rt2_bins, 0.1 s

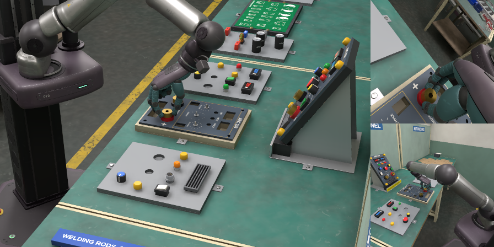R 522 167 49, 1 0 -100, -50 -87 0, 20, tips 14 28 124, 24 63 125, 7 63 125, -10 42 56, -22 42 51. Base. Camera 1744 -599 870, -71 48 -51, 56 83 0

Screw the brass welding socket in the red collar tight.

0 128 129 129 128 128 128 242 127 125 130 128 128 128 128 130 130 128 128 128 128 128 128 128 128 128
